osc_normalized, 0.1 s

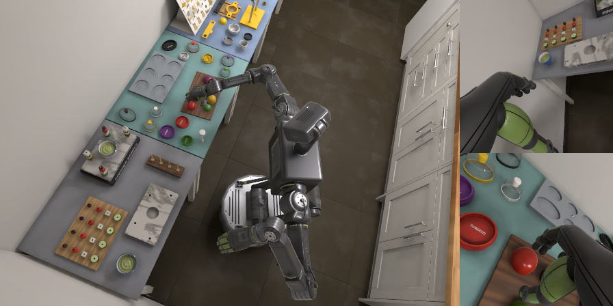R 483 -445 78, 0 0 -100, 94 -35 0, 62, tips 15 8 124, 24 85 125, 6 85 125, -10 40 66, -21 40 60. L 291 367 386, 0 -1 -100, -98 -19 0, 96, tips 15 12 123, 21 -106 124, 4 -106 125, -13 -107 122, -28 -104 102. Base. Camera 459 551 1593, -11 -41 -91, -99 -1 12

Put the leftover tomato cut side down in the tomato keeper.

[0.044, -0.022, 0.007, 0.004, -0.005, 0.000, -0.29, 0.000, 0.000, 0.000, 0.000, 0.000, 0.000, 0.000, 0.000, 0.000, 0.000, 0.000, 0.000, 0.000, 0.000, 0.000, 0.000, 0.000, 0.000, 0.000, 0.000, 0.000, -1.00, 0.000, 0.000, 0.000, 0.000, 0.000, 0.000, 0.000, 0.000, 0.000, 0.000, 0.000, 0.000, 0.000, 0.000, 0.000, 0.000, 0.000, 0.000]
